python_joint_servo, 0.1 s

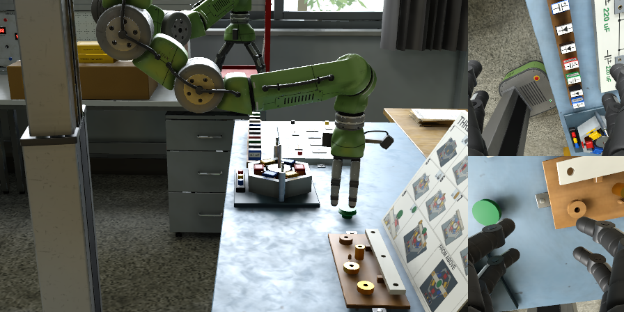R joints 6 -10 50 58 138 122 -116, 494 -238 100, 0 1 -100, -38 -92 -1, 62, tips 19 -39 147, 18 39 147, -18 39 147, -18 -39 147. L joints 38 -21 79 57 115 154 -132, 390 442 241, 0 0 -100, 88 -48 0, 126, tips 18 74 147, 18 -74 147, -18 -74 147, -18 74 147. Torso joints 806. Base. Camera 66 -1301 574, 16 93 -33, 98 -17 0
right.servo_j([0.105, -0.172, 0.875, 1.020, 2.415, 2.136, -2.018])
right.gripper.move(0.062)
right.move_thumb(0.019, -0.039, 0.147)
right.move_index(0.018, 0.039, 0.147)
right.move_middle(-0.018, 0.039, 0.147)
right.move_ring(-0.018, -0.039, 0.147)
left.servo_j([0.669, -0.369, 1.382, 0.994, 2.008, 2.682, -2.301])
left.gripper.move(0.126)
left.move_thumb(0.018, 0.074, 0.147)
left.move_index(0.018, -0.074, 0.147)
left.move_middle(-0.018, -0.074, 0.147)
left.move_ring(-0.018, 0.074, 0.147)
torso.move(0.806)
base.move(0.000, 0.000, 0.000)

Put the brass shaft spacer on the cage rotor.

right.servo_j([0.235, -0.201, 0.905, 1.013, 2.407, 2.126, -2.197])
right.move_thumb(0.019, -0.038, 0.146)
